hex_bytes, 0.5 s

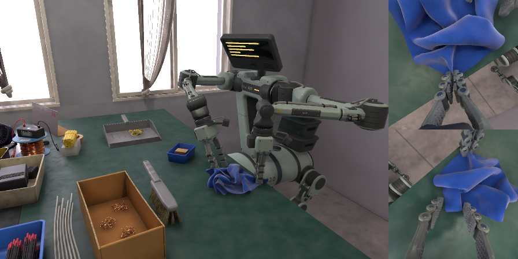R 96 458 933, 36 91 -22, -52 0 -85, 49. L 222 464 847, 0 100 -1, -1 1 100, 2. Camera 1244, 0 32 95, 100 0 0

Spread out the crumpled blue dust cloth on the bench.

800803803800800800B3E800800800800800800F84
